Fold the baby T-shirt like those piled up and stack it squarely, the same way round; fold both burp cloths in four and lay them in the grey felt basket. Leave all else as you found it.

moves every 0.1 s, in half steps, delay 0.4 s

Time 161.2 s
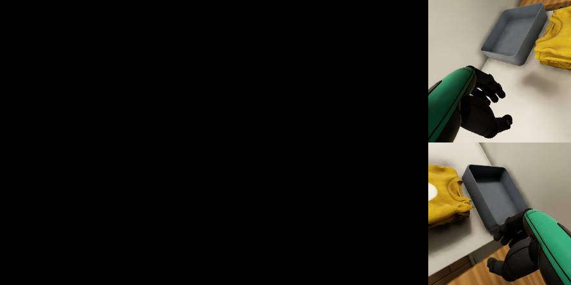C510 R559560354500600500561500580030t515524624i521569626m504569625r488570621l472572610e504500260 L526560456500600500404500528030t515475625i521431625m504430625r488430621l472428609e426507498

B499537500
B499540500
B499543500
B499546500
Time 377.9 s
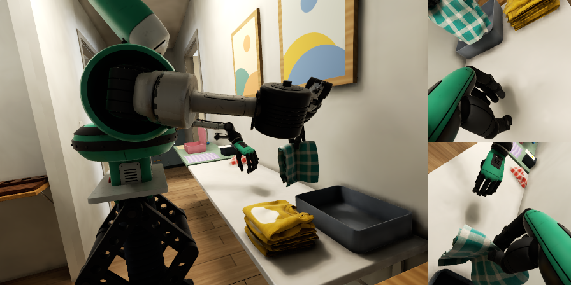C510 R571543442500600500469500595000t518535625i521552626m506548626r488547622l473549609e534506353 L530578491500600500437500578030t515476624i521431625m504431625r487430621l472429609e438510531

B521451500
B519456501
B515465501
B509479500
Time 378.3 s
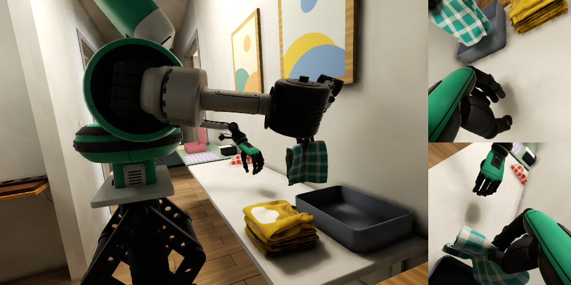C510 R579542434501600500469501595000t518535625i521552626m506548626r488547622l473549609e543506344 L537578482500600500437500577030t515476624i521431625m504431625r487430621l472429609e446510521

hold
hold
hold
hold
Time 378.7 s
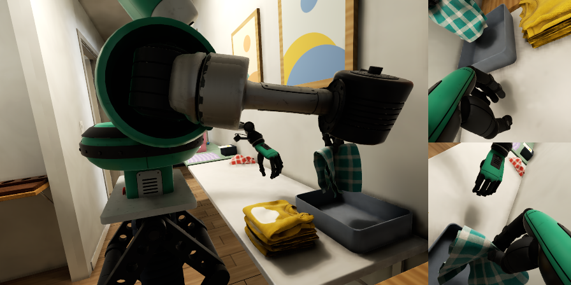C510 R594543417500600501469499595000t518535625i521552626m506548626r488547622l473549609e556506328 L552578465500600501437499577030t515476624i521431625m504431625r487430621l472429609e460510506

hold
hold
hold
hold
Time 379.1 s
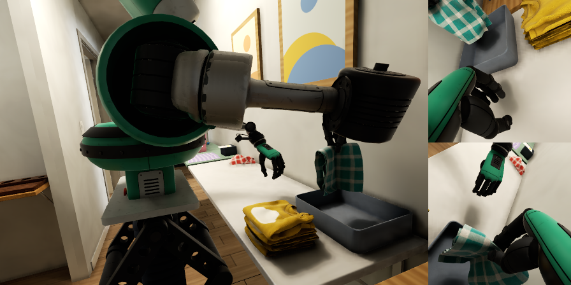C510 R594542417500600500469500595000t518535625i521552626m506548626r488547622l473549609e558506327 L552578465500600500437500577030t515476624i521431625m504431625r487430621l472429609e461510504

hold
hold
hold
hold
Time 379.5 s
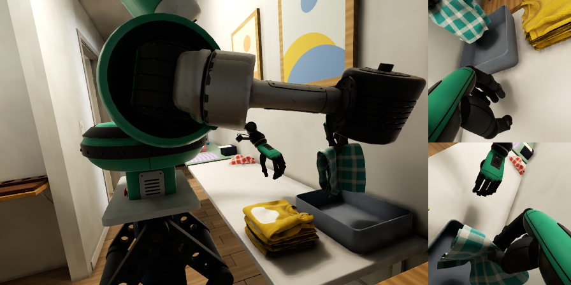C510 R595543416500600500469500595000t518535625i521552626m506548626r488547622l473549609e558506327 L553578464500600500437500577030t515476624i521431625m504431625r487430621l472429609e461510504

hold
hold
hold
hold
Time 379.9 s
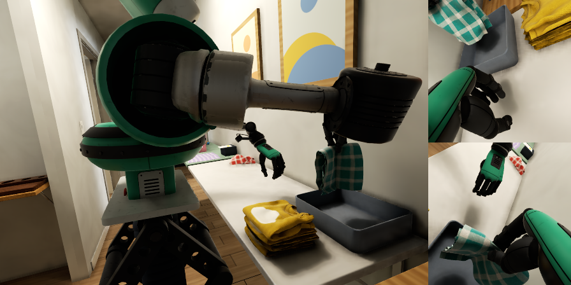C510 R595543416500600500469500595000t518535625i521552626m506548626r488547622l473549609e558506327 L553578464500600500437500577030t515476624i521431625m504431625r487430621l472429609e461510504

hold
hold
hold
hold
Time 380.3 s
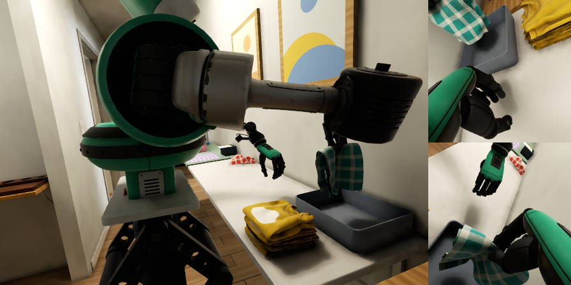C510 R595543416500600500469500595000t518535625i521552626m506548626r488547622l473549609e558506327 L553578464500600500437500577030t515476624i521431625m504431625r487430621l472429609e461510504

hold
hold
hold
hold
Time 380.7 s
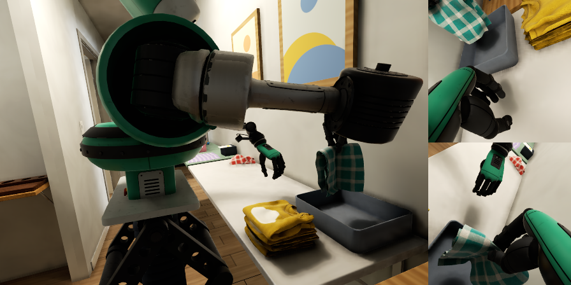C510 R595543416500600500469500595000t518535625i521552626m506548626r488547622l473549609e558506327 L553578464500600500437500577030t515476624i521431625m504431625r487430621l472429609e461510504

hold
hold
hold
hold
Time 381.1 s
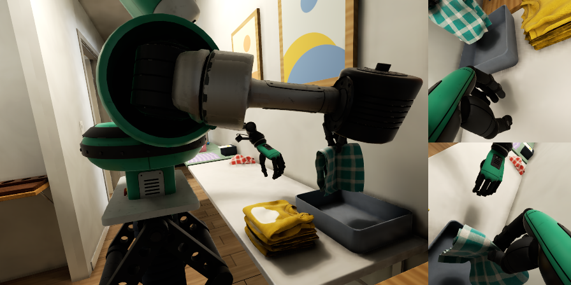C510 R595543416500600500469500595000t518535625i521552626m506548626r488547622l473549609e558506327 L553578464500600500437500577030t515476624i521431625m504431625r487430621l472429609e461510504

hold
hold
hold
hold
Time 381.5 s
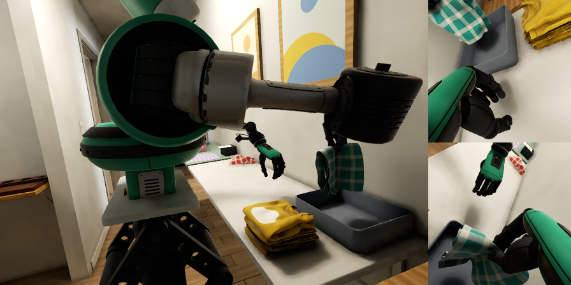C510 R595543416500600500469500595000t518535625i521552626m506548626r488547622l473549609e558506327 L553578464500600500437500577030t515476624i521431625m504431625r487430621l472429609e461510504

hold
hold
hold
hold
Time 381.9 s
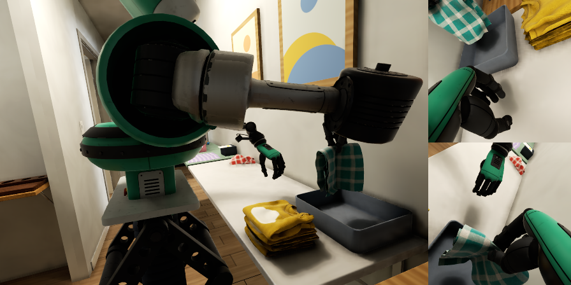C510 R595543416500600500469500595000t518535625i521552626m506548626r488547622l473549609e558506327 L553578464500600500437500577030t515476624i521431625m504431625r487430621l472429609e461510504

hold
R504500489
R509498473
R514498458
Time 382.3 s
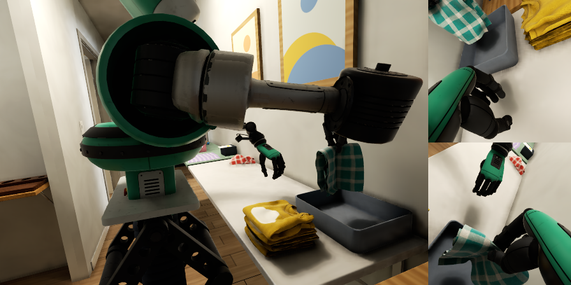C510 R595543416500600500469500595000t518535625i521552626m506548626r488547622l473549609e558506327 L553578464500600500437500577030t515476624i521431625m504431625r487430621l472429609e461510504

R519500449
R519500447
R518498447
R518498447
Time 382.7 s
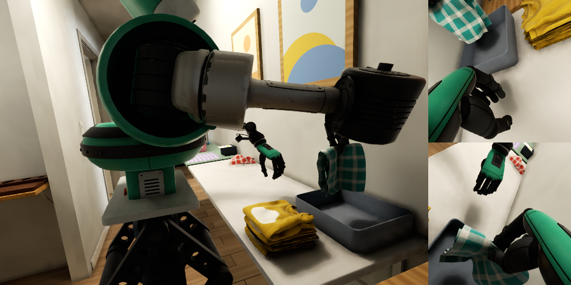C510 R595542414500600500469500595000t518535625i521552626m506548626r488547622l473549609e558506325 L553578465500600500437500577030t515476624i521431625m504431625r487430621l472429609e461510504

R517498449
R516500451
R517500449
R519500449e495492475
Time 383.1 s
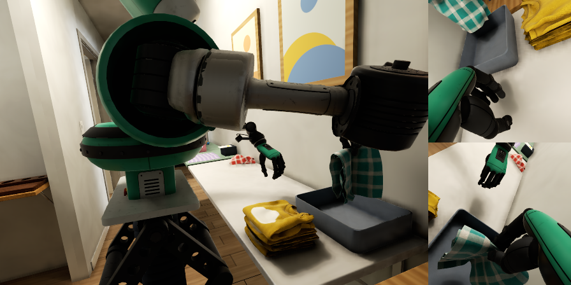C510 R600542402500600500469500595000t518535625i521552626m506548626r488547622l473549609e557507318 L553578464500600500437500577030t515476624i521431625m504431625r487430621l472429609e461510504

R516500451e495492475
R517504449497500501500e494496479
R518512447e492500479
R517520449
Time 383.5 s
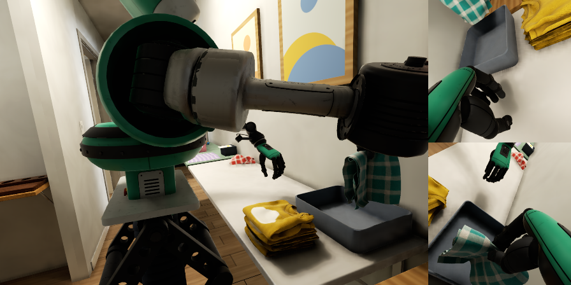C510 R603542391501600500469500595000t518535625i521552626m506548626r488547622l473549609e555507312 L553578464500600500437500577030t515476624i521431625m504431625r487430621l472429609e461510504

R513530454
R507538473
R503546491
R499548504
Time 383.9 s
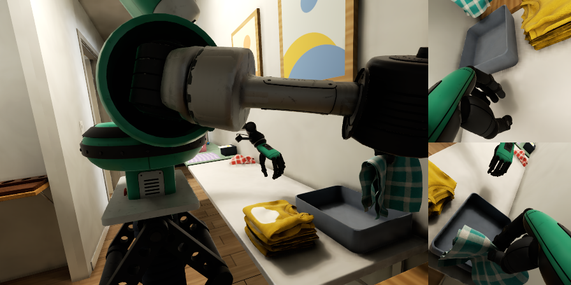C510 R607544380500600500469500595000t518535625i521552626m506548626r488547622l473549609e554506307 L553578464500600500437500577030t515476624i521431625m504431625r487430621l472429609e461510504

R496542513
R490530530
R485518546
R482514553
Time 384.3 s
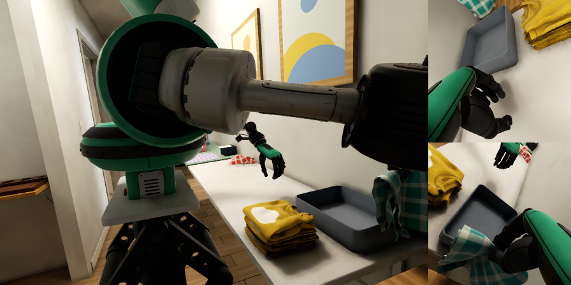C510 R609552373500600499469501595000t518535625i521552626m506548626r488547622l473549609e553509304 L553578464500600500437500577030t515476624i521431625m504431625r487430621l472429609e461510504

R482516553
R483518551e503506522
R484522547e503504522
R486526544
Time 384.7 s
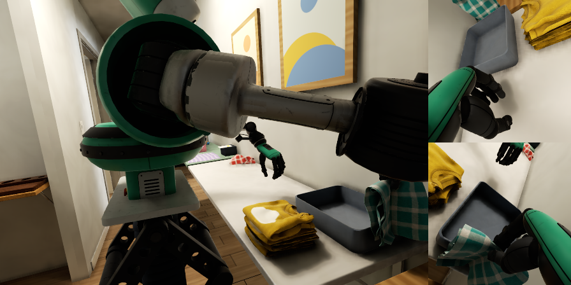C510 R607559380500600499469501595000t518535625i521552626m506548626r488547622l473549609e553512307 L553578464500600500437500577030t515476624i521431625m504431625r487430621l472429609e461510504

R487530540
R486536535
R487540532
R492536525
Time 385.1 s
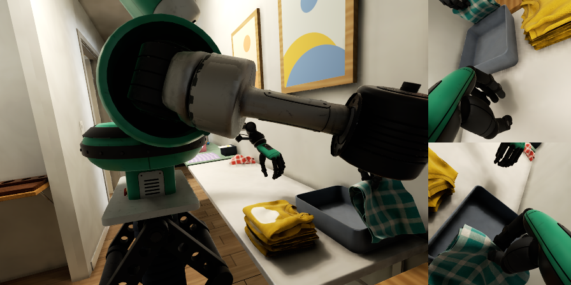C510 R604563391500600499469501595000t518535625i521552626m506548626r488547622l473549609e554514313 L553578464500600500437500577030t515476624i521431625m504431625r487430621l472429609e461510504

R494524517
R497514508
hold
hold
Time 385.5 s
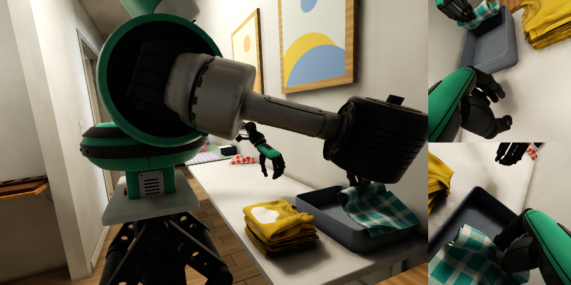C510 R601571399500600499469501595000t518535625i521552626m506548626r488547622l473549609e554517318 L553578464500600500437500577030t515476624i521431625m504431625r487430621l472429609e461510504

hold
hold
hold
R501498498
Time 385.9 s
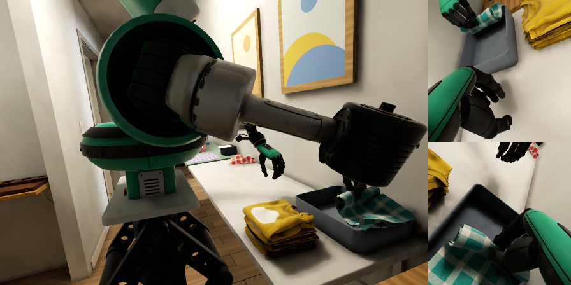C510 R600575401500600499469501595000t518535625i521552626m506548626r488547622l473549609e553519320 L553578464500600500437500577030t515476624i521431625m504431625r487430621l472429609e461510504

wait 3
R499504504
R499510508497500497500
R499518515495500496500
R499522516492500497500
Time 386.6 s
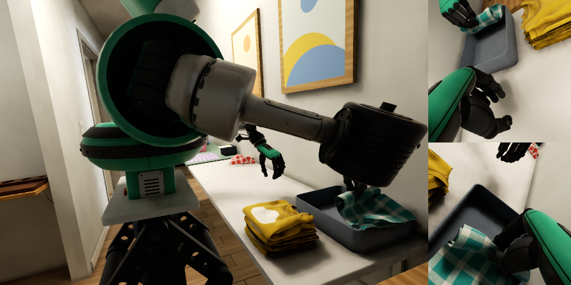C510 R601575401500600499469501595000t518535625i521552626m506548626r488547622l473549609e553519320 L553578464500600500437500577030t515476624i521431625m504431625r487430621l472429609e461510504

R498524518491500497500
R498524520491500497500
R496522520491500497500
R496522520491500495500
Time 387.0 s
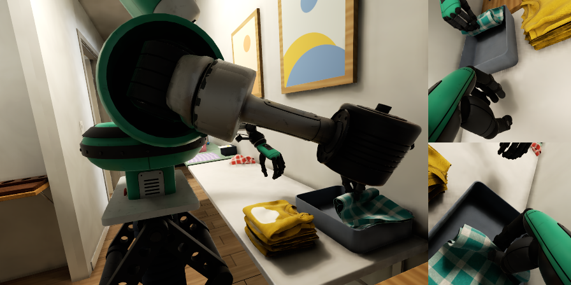C510 R601578403501600497469503595000t518535625i521552626m506548626r488547622l473549609e553519322 L553578464500600500437500577030t515476624i521431625m504431625r487430621l472429609e461510504

R495520522491500495500
R495520522491500497500
R494520523491500497500
R494520523491500495500
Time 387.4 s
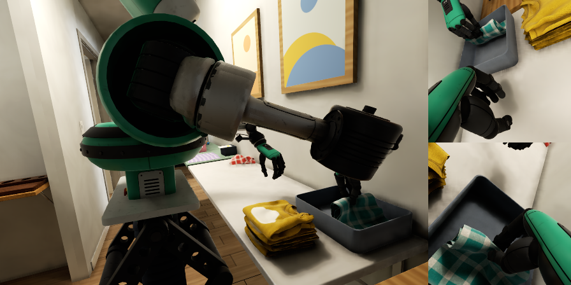C510 R600583407503599489469511594000t518535625i521552626m506548626r488547622l473549609e553520329 L553578464500600500437500577030t515476624i521431625m504431625r487430621l472429609e461510504

R494518523491498495500
R494518523491500497500
R492518525491500497500
R492520525491500497500
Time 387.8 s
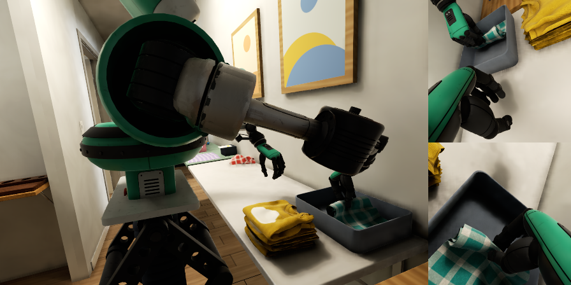C510 R599588412506598483470518593000t518535625i521552626m506548626r488547622l473549609e553520336 L553578464500600500437500577030t515476624i521431625m504431625r487430621l472429609e461510504

R492518525491500497500
R492516523493500496500
R494512519495500496500
R496510513494500498500
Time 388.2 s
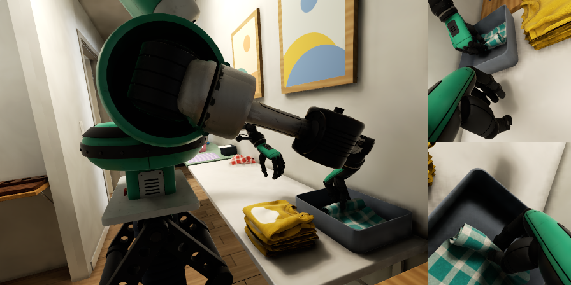C510 R597592417508597476470526592000t518535625i521552626m506548626r488547622l473549609e552520345 L553578464500600500437500577030t515476624i521431625m504431625r487430621l472429609e461510504

R499504508
hold
R500500500
hold
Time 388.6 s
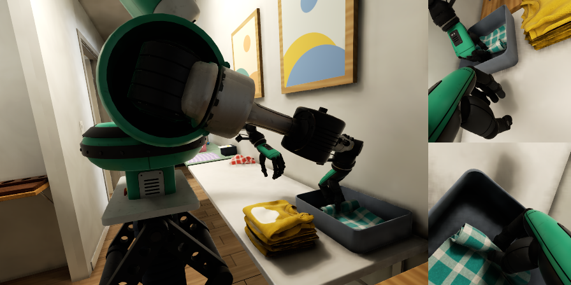C510 R596596421510595470470531590000t518535625i521552626m506548626r488547622l473549609e549520353 L553578464500600500437500577030t515476624i521431625m504431625r487430621l472429609e461510504

hold
hold
R500500500502500501500t502538481i498479490m499490494r500502500l499502500
R500500500506500502500t499521492i499493496m498500498r499508500l498508501
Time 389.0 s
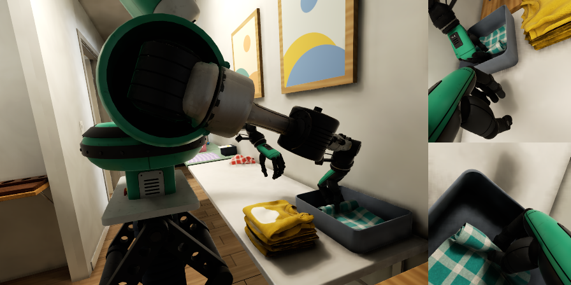C510 R596596422510595469470532590000t518535625i521552626m506548626r488547622l473549609e548519356 L553578464500600500437500577030t515476624i521431625m504431625r487430621l472429609e461510504

R500502500511500504500t497501498i500508499m499511499r500515500l499516501
R499502502515500505500t497493500i500510499m499516500r500518501l501512500
R497502503519500506500t497490500i500512499m500515500r500511500l501509499
R499500502519500506500m500509501l501506499
R499500502519500506500t499497500i500504500m500502500
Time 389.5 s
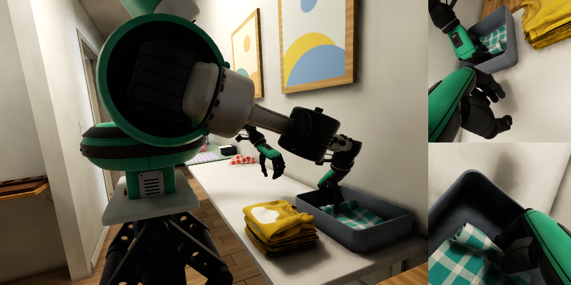C510 R596596422510595471470530591001t518535625i521552626m505549625r487550622l472552609e548520355 L553578464500600500437500577030t515476624i521431625m504431625r487430621l472429609e461510504

R499498502519500506500
R497498501519500506500e503508478
R497496503519500506500t501501500i500499500
R499496502517500506500
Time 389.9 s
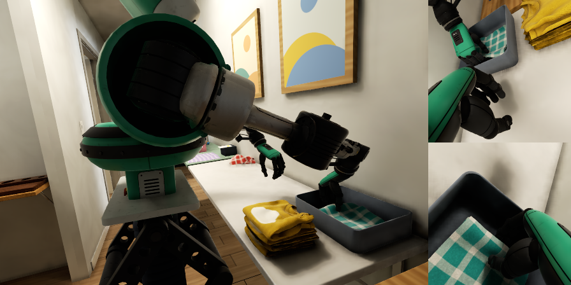C510 R596597423506599484469517594023t515528624i521565625m504566625r487565622l472566609e549522351 L553578464500600500437500577030t515476624i521431625m504431625r487430621l472429609e461510504

R499496502513500504500
R500498500509500503500
hold
hold
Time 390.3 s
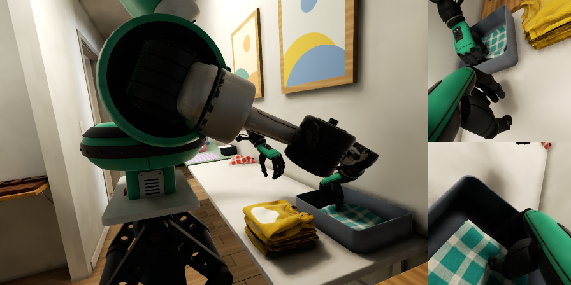C510 R595596424501600498469502595023t515528624i521566625m504566625r487566622l472568609e549525346 L553578464500600500437500577030t515476624i521431625m504431625r487430621l472429609e461510504

hold
R497486501
R497472501
R498460499
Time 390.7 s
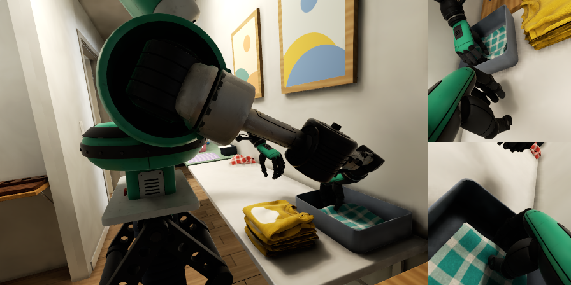C510 R595596424499600505469494595022t515528624i521565625m504566625r487566622l472568609e549526345 L553578464500600500437500577030t515476624i521431625m504431625r487430621l472429609e461510504

R499450497
R497444495497502501500
R497442491496504501500
R495442484494506500500e515476461
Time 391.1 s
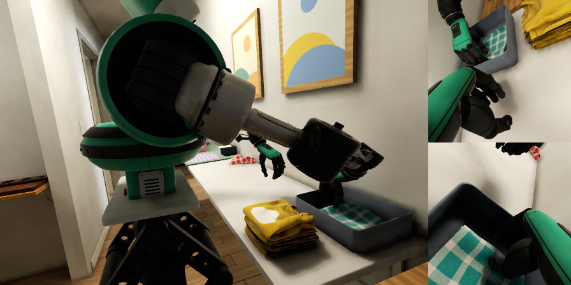C510 R595593425499600505469495595022t515528624i521565625m504566625r487566622l472568609e549525343 L553578464500600500437500577030t515476624i521431625m504431625r487430621l472429609e461510504

R495446477494508500500e514474456
R494454473494508498500
R494460468496508499500
R495466465497510501500
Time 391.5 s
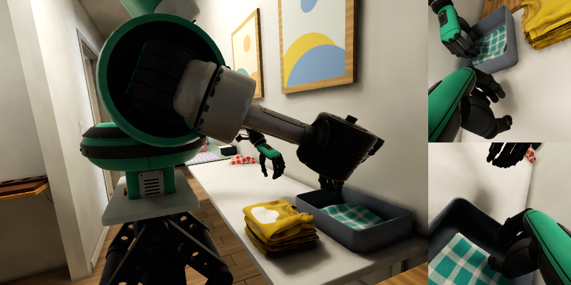C510 R595581423499600504470496595022t515528624i521565625m504566625r487566622l472568609e552522337 L553578464500600500437500577030t515476624i521431625m504431625r487430621l472429609e461510504

R494470462499512502500
R494474456499512502500
R496476448500512500500
R495480444500514500500
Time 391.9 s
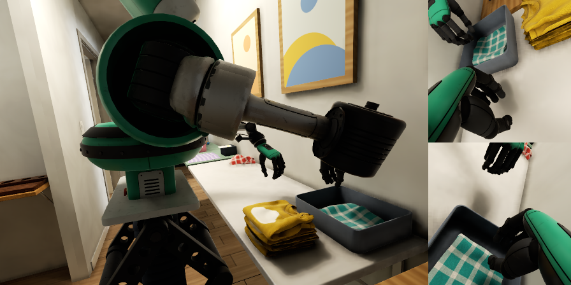C510 R594571418501600500476500597022t515528624i521565625m504566625r487566622l472568609e554518327 L553578464500600500437500577030t515476624i521431625m504431625r487430621l472429609e461510504

R494484441499516502500
R495490450499512502500
R497494463500508500500
R500498481500506500500
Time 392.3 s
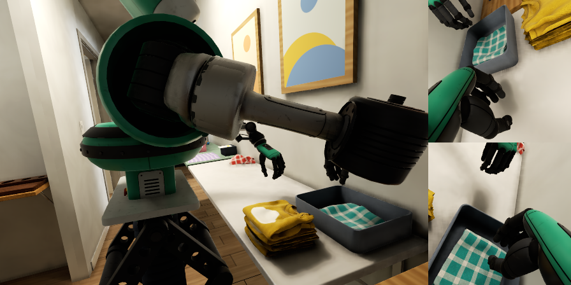C510 R592565408500600499485501599022t515528624i521565625m504566625r487566622l472568609e553517315 L553578464500600500437500577030t515476624i521431625m504431625r487430621l472429609e461510504

hold
hold
hold
hold
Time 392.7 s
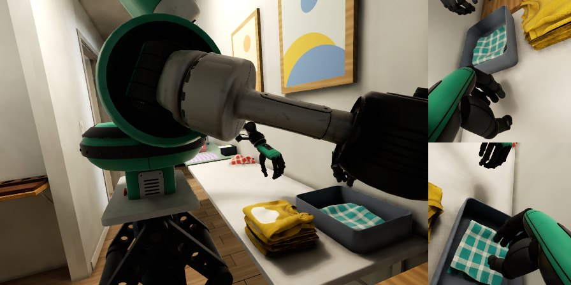C510 R591563397500600499494501600022t515528624i521565625m504566625r487566622l472568609e550516303 L553578464500600500437500577030t515476624i521431625m504431625r487430621l472429609e461510504

B500503500
B499508500
B499512500
R496498505 B498516500
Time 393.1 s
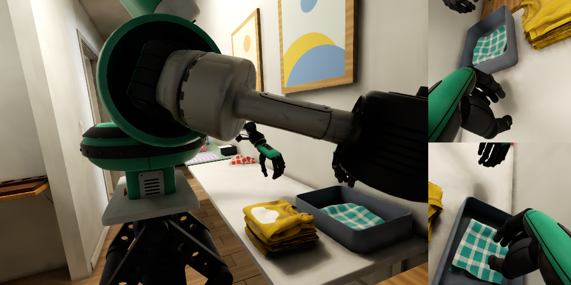C510 R592563397500600499496501600022t515528624i521565625m504566625r487566622l472568609e550515303 L553578464500600500437500577030t515476624i521431625m504431625r487430621l472429609e461510504

B498520500
B497524500
B497528500
B496531500
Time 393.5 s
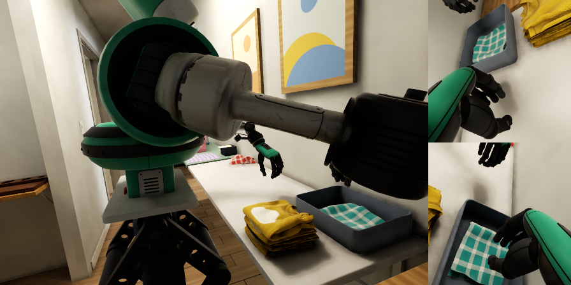C510 R590563400500600499496501600022t515528624i521565625m504566625r487566622l472568609e549515306 L551578468500600500437500577030t515476624i521431625m504431625r487430621l472429609e460510507

B496535500
B496538500
B495541500
B494544501
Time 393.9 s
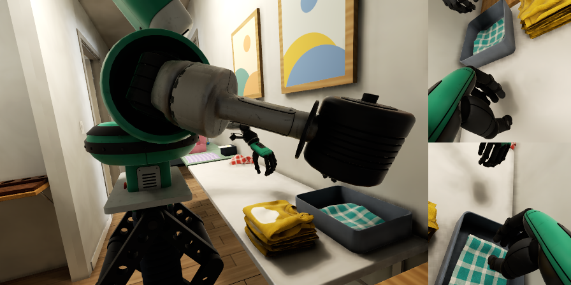C510 R585563410500600499496501600022t515528624i521565625m504566625r487566622l472568609e544515315 L547578478500600500437500577030t515476624i521431625m504431625r487430621l472429609e456510517

B495547501
B495549500
B494552500
B494554500
